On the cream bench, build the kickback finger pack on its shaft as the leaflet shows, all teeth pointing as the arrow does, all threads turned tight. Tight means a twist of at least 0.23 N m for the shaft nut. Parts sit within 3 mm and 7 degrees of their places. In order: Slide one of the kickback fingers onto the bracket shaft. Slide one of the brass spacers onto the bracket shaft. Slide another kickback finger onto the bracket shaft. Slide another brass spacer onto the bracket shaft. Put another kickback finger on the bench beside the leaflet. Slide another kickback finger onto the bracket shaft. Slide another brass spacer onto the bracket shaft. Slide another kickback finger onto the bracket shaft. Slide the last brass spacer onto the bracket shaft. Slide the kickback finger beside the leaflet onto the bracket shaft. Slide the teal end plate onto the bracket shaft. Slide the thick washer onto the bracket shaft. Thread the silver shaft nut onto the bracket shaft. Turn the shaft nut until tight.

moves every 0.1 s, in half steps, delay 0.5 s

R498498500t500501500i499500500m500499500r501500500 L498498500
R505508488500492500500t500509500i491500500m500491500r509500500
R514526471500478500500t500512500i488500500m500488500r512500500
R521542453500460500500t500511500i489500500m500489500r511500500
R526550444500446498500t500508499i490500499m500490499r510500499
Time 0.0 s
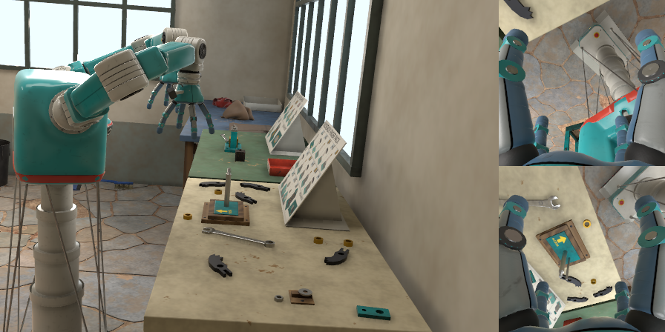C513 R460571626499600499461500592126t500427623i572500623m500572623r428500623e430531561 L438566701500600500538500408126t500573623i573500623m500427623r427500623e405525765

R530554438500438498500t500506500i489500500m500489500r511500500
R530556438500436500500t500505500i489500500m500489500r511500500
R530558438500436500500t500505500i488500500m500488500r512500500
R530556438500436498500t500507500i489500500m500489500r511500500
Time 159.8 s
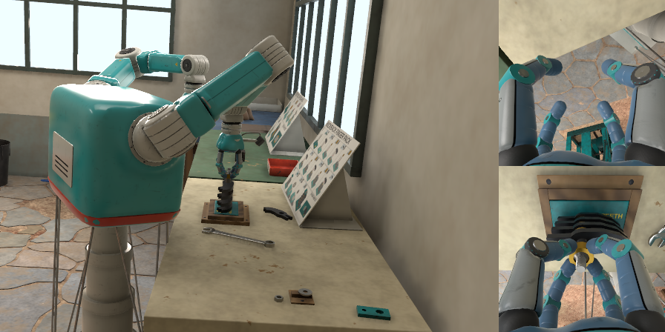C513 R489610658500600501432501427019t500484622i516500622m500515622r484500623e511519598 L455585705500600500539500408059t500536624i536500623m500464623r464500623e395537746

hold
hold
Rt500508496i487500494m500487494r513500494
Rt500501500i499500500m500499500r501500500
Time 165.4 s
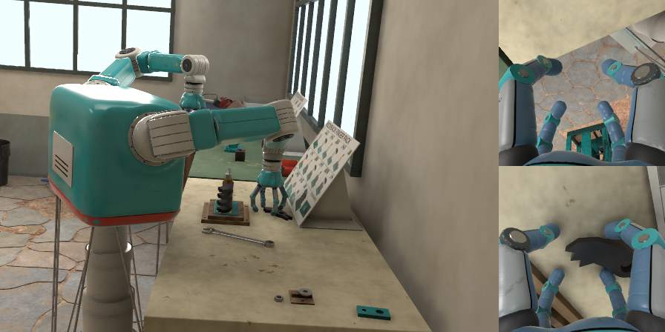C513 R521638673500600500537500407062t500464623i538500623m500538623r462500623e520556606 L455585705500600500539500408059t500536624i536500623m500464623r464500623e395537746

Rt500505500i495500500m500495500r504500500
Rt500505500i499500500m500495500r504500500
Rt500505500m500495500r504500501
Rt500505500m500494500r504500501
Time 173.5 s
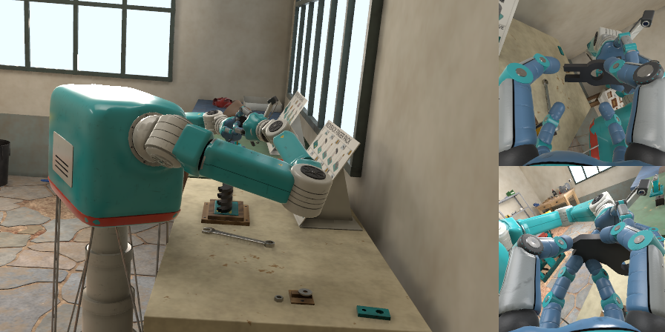C513 R495569658447501585529594517024t500478622i534500622m500515624r493500621e535583543 L503579671552501414521403512064t500539623i539500623m500462623r462500623e409587744

Rt501520489m504467475r516500489
Rm504467475
Rm504467475 Lt500495500i495500500m500504500r504500500
Rm504467475r516500490 Lt500494500m500505500r505500500
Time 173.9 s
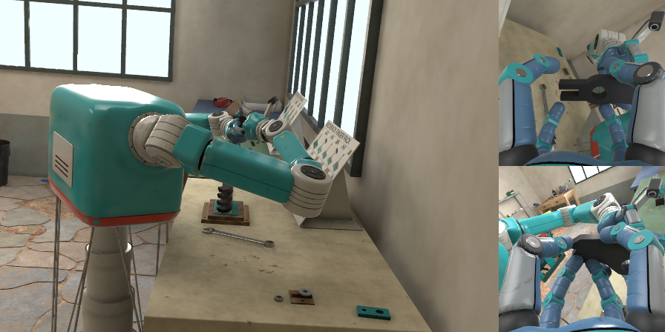C513 R495569658447501585529594517024t500478622i534500622m500515624r493500621e535583543 L506579667551501414521403511064t500539623i539500623m500462623r462500623e412587743

Rt501520489m504467475 Li495500500
Rt501520489m504467475 Lt500494500i494500500m500505500r505500500
Rt501520489m504467474 Lt500494500i494500500m500505500r505500500
Rt501520489m505467474 Lt500494500i494500500m500505500r505500500
Rt501520489m505467474 Lt500499500i494500500m500505500r502500500
Rt501520489m505467474 Li494500500m500505500r499500500
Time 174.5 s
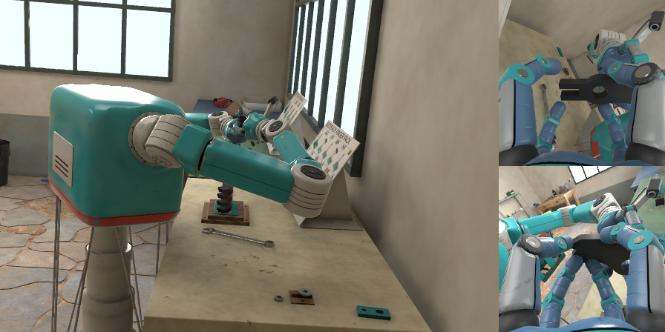C513 R495569658447501585529594517024t500478622i534500622m500515624r492500621e535583543 L505579667551501414521403511056t500534624i535500623m500465623r465500623e412587743

Rt501520489m505467474 Lt500500499i494500500m500505500
Rt501520489m505467474 Li494500500m500505500
Rt501520489m505467474 Li494500500m500505500
Rm505467475r515500491 Li494500500m500501500r501500500
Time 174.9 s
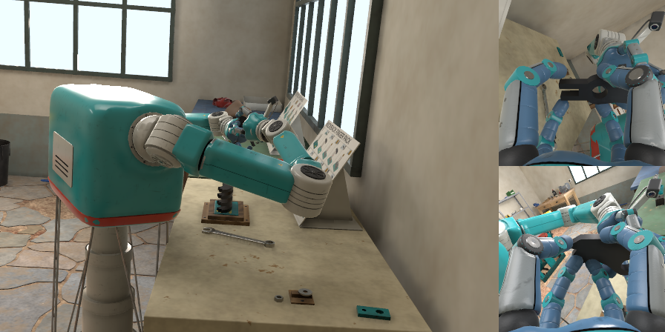C513 R495569658447501585529594517024t500478622i534500622m500515624r492500621e535583543 L505579667551501414521403511046t500529624i529500623m500470623r468500623e412587743

Rm505467475 Lt500495499i494500497m500506498r507500498
Rt501520489m505467474 Lt500488496i484500492m500516493r517500495
Rt501520489i467500485m505467474 Lt500482493i476500486m500525487r526500490
Rt501520489m505467474 Lt500481492i475500485m500526486r526500489
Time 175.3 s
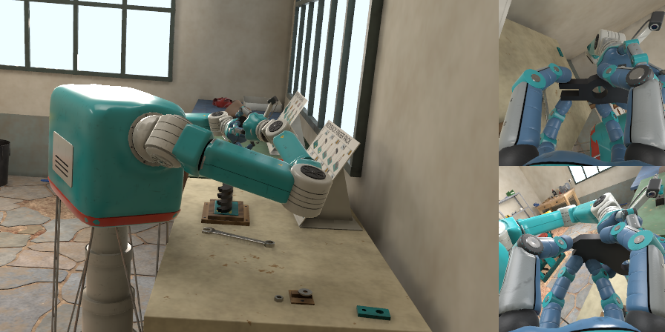C513 R495569658447501585529594517024t500478622i534500622m500515624r492500621e535583543 L505579667551501414521403511042t500530623i522500624m500475623r467500623e412587743

Rt501520489m505467474 Li476500486m500524487
Rt501520489i468500486m505467474 Lt500483493
Rt501520489m505467474
Rt501520489m505467474 Lm500524488
Rt501520489i467500485m505467474r514500491 L496496498
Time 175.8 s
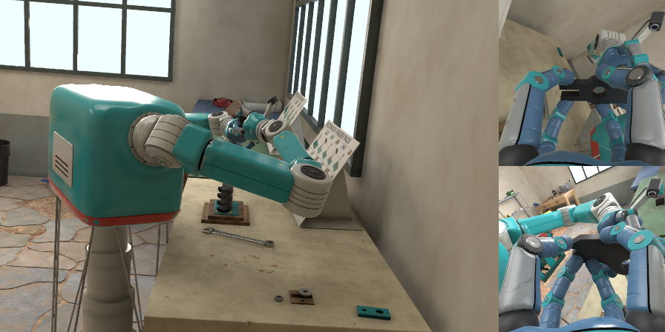C513 R495569658447501585529594518024t500478622i534500622m500515624r492500621e535583543 L505579667551501414521403511037t500528623i519500622m500477622r470500623e412586743

Rt501520489m505467474
Rt501520489m505467474
Rt501520489m505467474
Rt501520489m505466474
Rt501520489m505466474r514500492
Rt501520489m505466474
Rt501520489m505466474
Rt501520489m505466474
Rt501520489m505466474
Rt501520489m505466474
Rt501516493i475500491m504473482r510500495
Rt500505498i491500498m502490495r504500498
Rt500499500i501500500m500501500r499500500
Rt500498500i502500500m500502500r498500500
Rt500497500i502500500m500503500r497500500
Rt500496500i503500500m500504499r495500500
Rt500487500i512500500m500520498r475500501
Rt500485500i516500500m500530497r467500501
Rt500489500i511500500m500530496r474500501 L498496500
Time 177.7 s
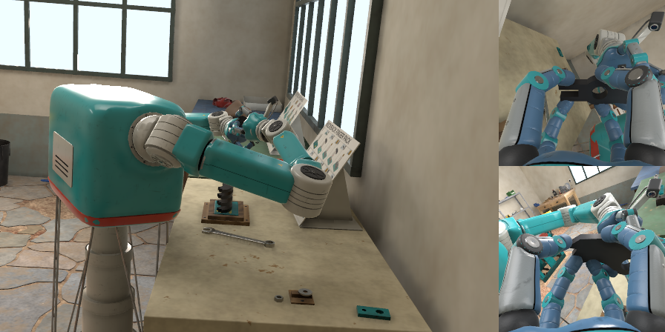C513 R495568658447501585529594518028t500476623i536500623m500517625r491500621e535583543 L505579667551501414521403512037t500528623i519500622m500477622r470500622e412586743

Ri503500500m500517498r487500501
Ri497500500m500508500
Ri495500500
Ri493500500
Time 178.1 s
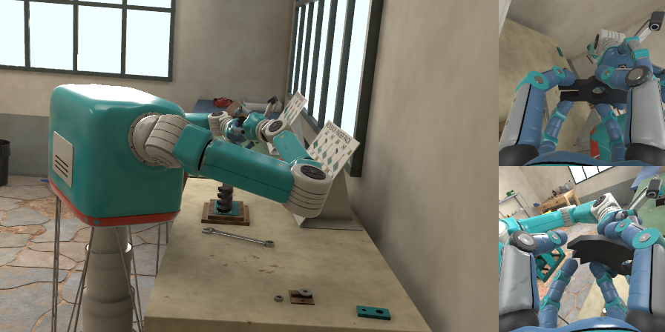C513 R495568658447501585529594518054t500465623i545500623m500532623r473500622e535583543 L505579667551501414521403511037t500527623i519500622m500477622r470500623e412586743

Ri493500500m500506502
R500502496 L496494502
R509502481 L489494513
R518502463m500507501 L480494527
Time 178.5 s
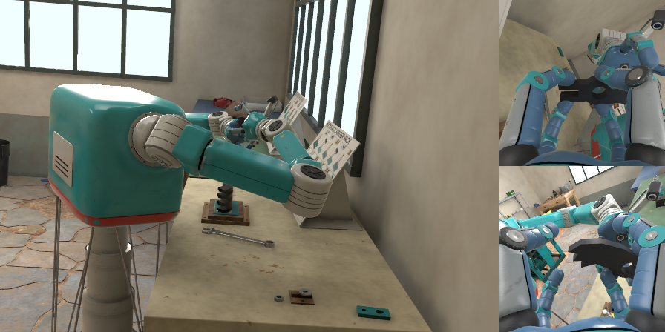C513 R495568658447500585529594518068t500460623i547500623m500541621r460500623e535583543 L505579667551501414521403511037t500527623i519500622m500477622r470500622e412586743

R526498448494498496500m500501500 L474498532510500507500
R530498444487498491500m500496500 L474498530521500513500
R527500450479500487500e497440448 L475500520527500518500
R519502457473500482500m500496500 L477504509531500520500i477500487
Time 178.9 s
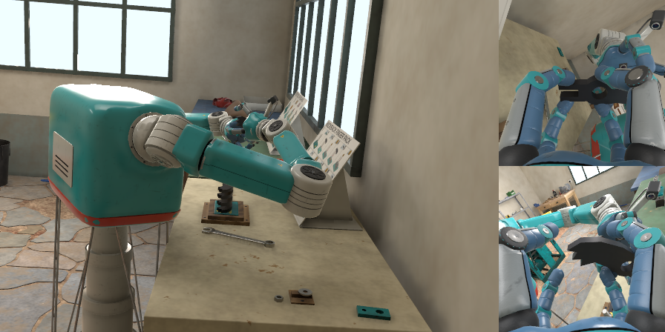C513 R496568657447500585529594518070t500460623i541500623m500543623r460500623e534584541 L505579668551501414521403511037t500527623i519500622m500477622r470500623e411586743

R514502463469500480500 L478508499533500520500
R514506463467500480500 L478510493533500520500
R514508463467500480500 L481510491533498522500
R512508465469500480500 L483508489533498522500
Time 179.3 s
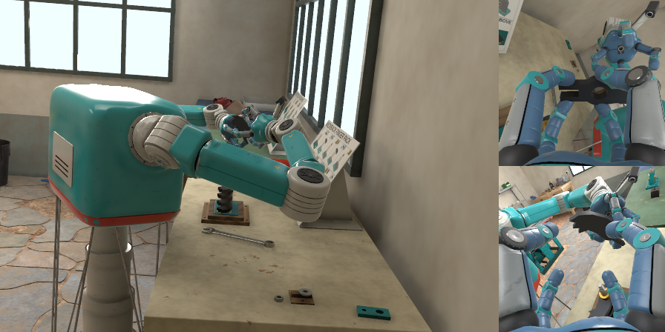C513 R503569646447511584534593509070t500460623i541500623m500543623r460500623e533579530 L500580674551516415529404499037t500527623i519500622m500477622r470500623e405576748

R512508465469500480500 L483508487533500520500e521420483
R512508465469500480500 L485508485533500520500e526422478
R512508465469500480500 L485508483533500520500
R512508465467500480500 L485508483533498520500
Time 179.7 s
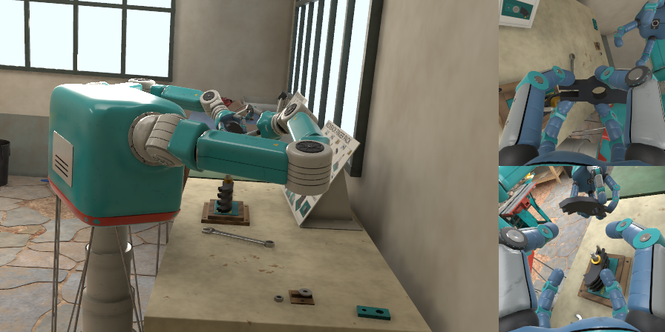C513 R506572638450538578548587488068t500460623i541500623m500541623r460500623e532563524 L495583674546544423543413476036t500527623i519500622m500478622r470500623e406557748

R512510465467500480500 L485510483533498520500
R512510467469502480500 L485510481533500520500
R510510467469502480500 L487510481533500520500
R510512465467500480500 L487508481533498520500
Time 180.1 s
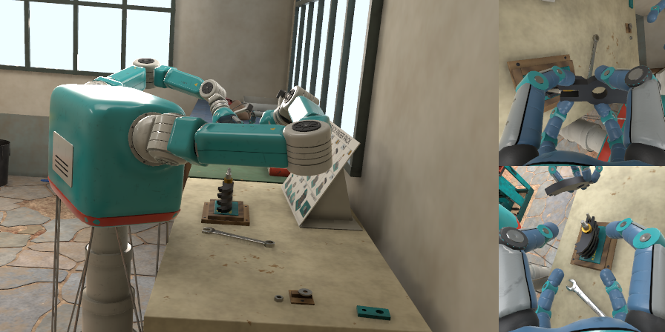C513 R509575630458562566560574470068t500460623i541500623m500541623r460500623e531554523 L492587671538568437556429457036t500527623i519500622m500478622r470500623e411541744

R510512467469498480500 L487508481531498520500
R510512467469500480500 L487510479533500520500
R510512467467500480500e501476518 L487510479533500520500e548460437
R510512467467500480500 L487510479533498520500
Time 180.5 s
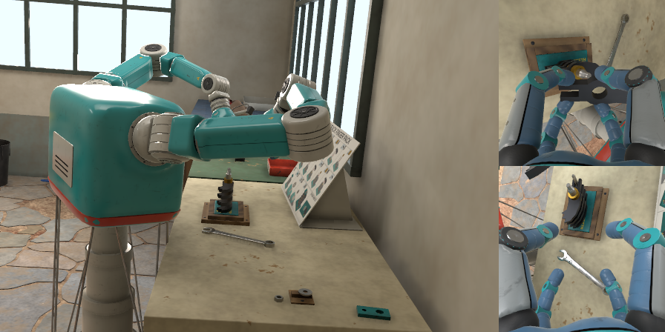C513 R513578623469581550570555454068t500460623i541500623m500541623r460500623e530547524 L489590667527586457565451442036t500527623i519500622m500478622r470500623e419530736

R510512467469500480500 L485512477531498518500
R510514467469500482500 L485514477529498518500
R512514465471500482500 L491506485519500511500
R510514465475500484500
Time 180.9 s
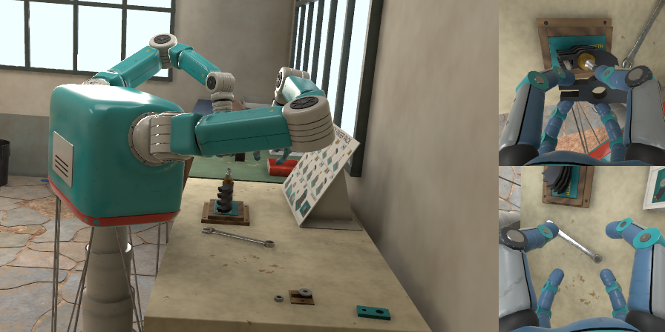C513 R516582615482594529577532444068t500460623i541500623m500541623r460500623e531543528 L486594664513597479571477434037t500527623i519500622m500478622r470500623e430521724

R505508478485500491500
hold
hold
hold
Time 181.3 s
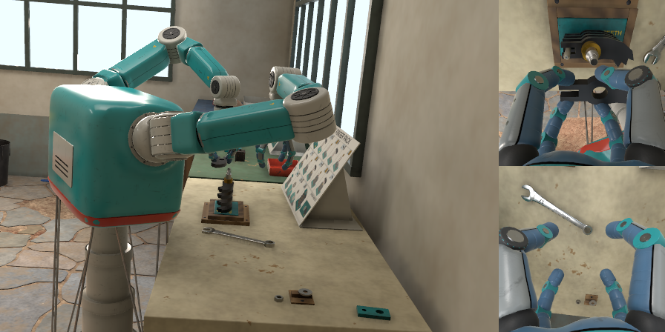C513 R519585607496600507580507440068t500460623i541500623m500541623r460500623e531540532 L484597660501600500573499432036t500527623i519500622m500478622r470500623e438517712

hold
hold
hold
R496500500
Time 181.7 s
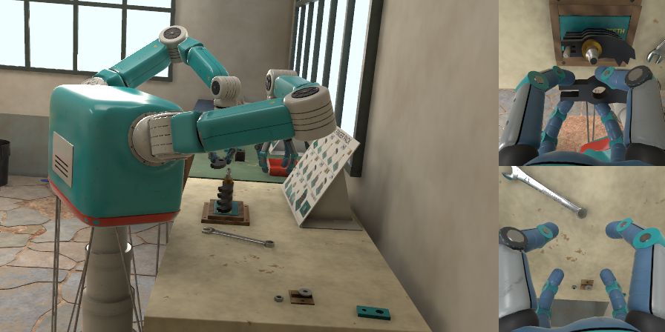C513 R520587604500600500580500440068t500460623i541500623m500541623r460500623e532540532 L483597661501600500573499432037t500527623i519500622m500478622r470500623e438517712

Lt500482492i478500488m500523488
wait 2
L518494503498500500500
L534494508496500500500
L530502508
L518510505
R498496498 L506516500
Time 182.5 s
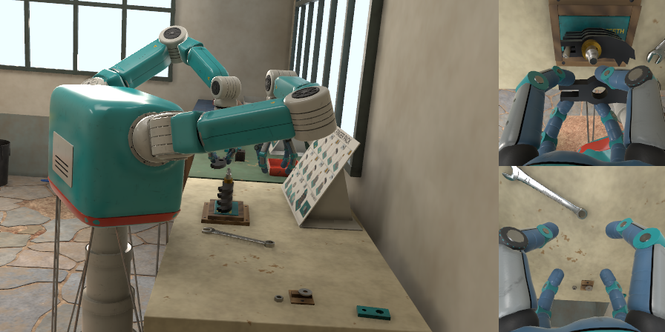C513 R520587604500600500580500440068t500460623i541500623m500541623r460500623e532540533 L483597661501600500573499432036t500527622i519500622m500478622r470500623e438517712

L500518500
L498518500
L498516498
L498516498
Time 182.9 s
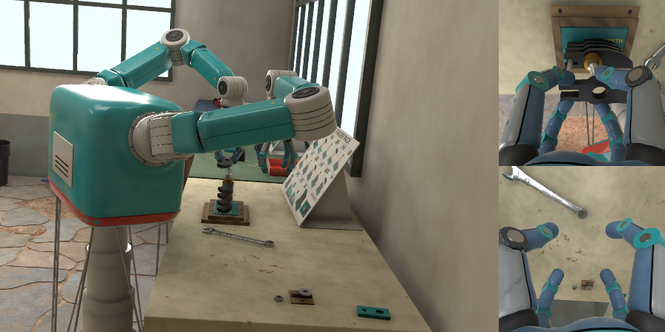C513 R520587604500600500580500440068t500460623i541500623m500541623r460500623e532540533 L489597662501600498573498432036t500527622i519500622m500478622r470500623e440520712

L498516498
L498514500
L498512500
L498514500
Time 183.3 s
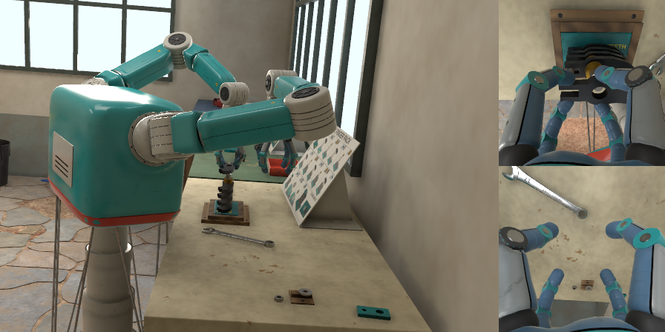C513 R520587604500600500580500440068t500460623i541500623m500541623r460500623e532540532 L490602662501600498573498432036t500527622i519500622m500478622r470500623e442522712

L498514498
L498508498
hold
hold
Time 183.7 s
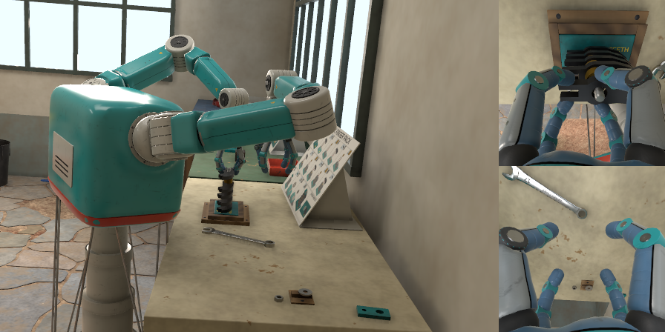C513 R520587604500600500580500440068t500460623i541500623m500541623r460500623e532540532 L490606662501600498573498432036t500527622i519500622m500478622r470500623e443524712

Lt500491496i488500495m500512495r514500495
Lt500499500i499500500m500501500r501500500
Lt500501500i501500500m500499500r499500500
Lt500502500i502500500m500498500r497500500
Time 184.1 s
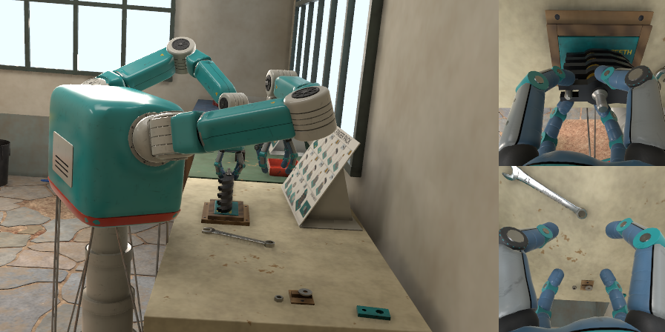C513 R520587604500600500580500440068t500460623i541500623m500541623r460500623e532540532 L490609662501600498573498432036t500527622i519500622m500478622r470500623e444525712

Lt500503500i503500500m500497500r497500500
Lt500508500i512500500m500489500r492500500
Lt500510500i519500499m500485500r492500500
Lt500506500i515500500m500489500r495500500
Li508500500r499500500
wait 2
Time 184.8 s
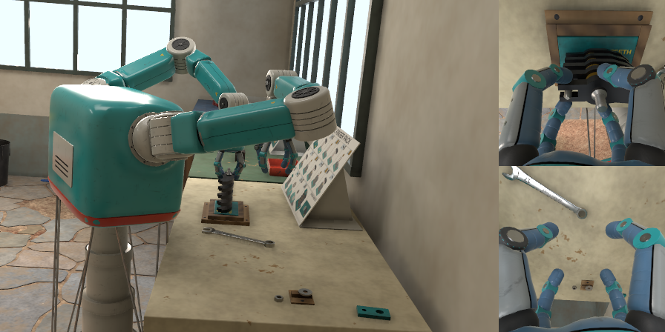C513 R520587604500600500580500440068t500460623i541500623m500541623r460500623e532540532 L490609662501600498573498432047t500532623i525500623m500472623r465500623e444525712

hold
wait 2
R505502486 L498488500
R518512463500502498500 L498474500
R532522438500504498500 L498456498
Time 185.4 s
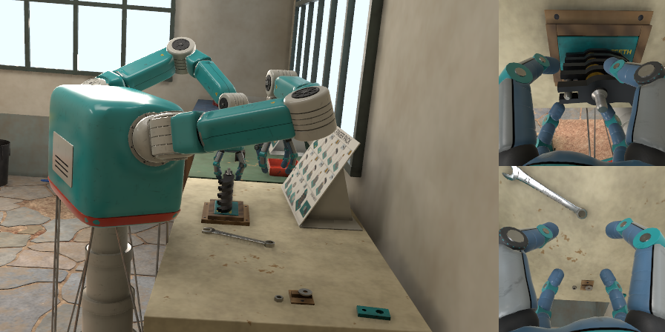C513 R520587604500600500580500440068t500460623i541500623m500541623r460500623e532540532 L490609662501600498573498432064t500539623i538500623m500461623r461500623e444525712

R541530421500506500500 L498438498500500502500e482470497
R548534411500508500500 L489430513500496502500
R550534407500508500500 L470436536500490500500
R550534407500508500500 L452450559500484500500
R550534409500508500500 L441466572500482502500
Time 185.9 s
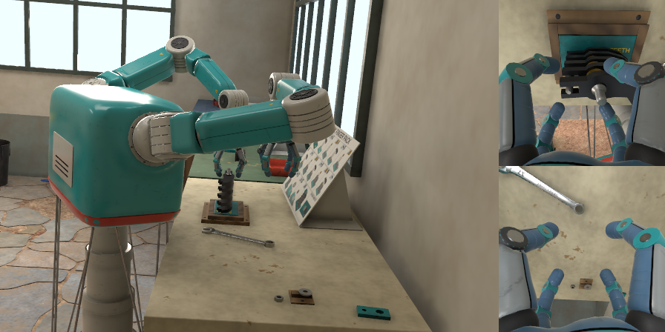C513 R524590597501600500579500439068t500460623i541500623m500541623r460500623e529541524 L490604662501600498573498432064t500539623i538500623m500461623r461500623e442523712

R550536407500506500500 L437478578502482502500
R550536407500506498500 L437486576502482502500e418490551
R550536407500508498500 L437488576502482502500e417494547
R552534407498508500500 L435490578502480502500e413500544
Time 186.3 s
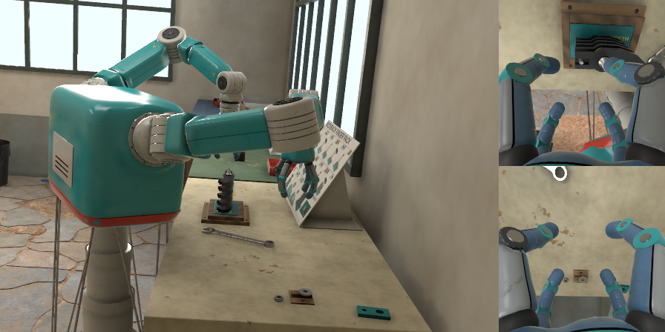C513 R535598578500600500575500434068t500460623i541500623m500541623r460500623e518543507 L484591669501600498578498437064t500539623i538500623m500461623r461500623e432516718

R552534407498508500500 L439494576502482500500e413508540
R552536407500508498500 L443496570500484500500e420512533
R550536407500508498500 L452494559500486502500
R550534407500508500500 L461494546502490502500
